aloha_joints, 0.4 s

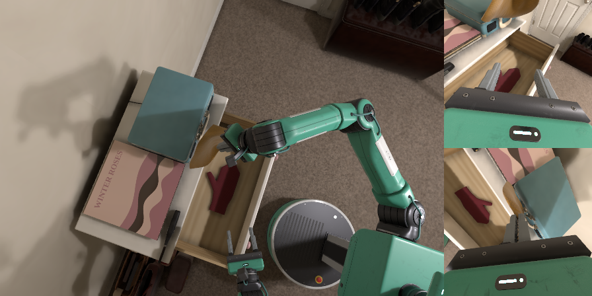R joints 115 37 -82 74 -90 86 -31, 743 -241 1274, 53 16 -83, 81 -38 44, 3. L joints 74 34 -50 113 -103 61 11, 594 0 1163, 41 -80 -45, -89 -45 0, 65. Torso joints 578. Camera 701 -104 2081, 5 -16 -99, -94 -33 1
[1.291, 0.588, -0.876, 1.974, -1.795, 1.059, 0.188, 0.59, 2.000, 0.650, -1.429, 1.292, -1.565, 1.501, -0.548, 0.03, 0.578]

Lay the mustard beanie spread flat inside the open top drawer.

[1.237, 0.504, -0.941, 1.995, -2.072, 1.010, 0.368, 0.55, 1.990, 0.649, -1.422, 1.410, -1.486, 1.587, -0.327, 0.00, 0.577]
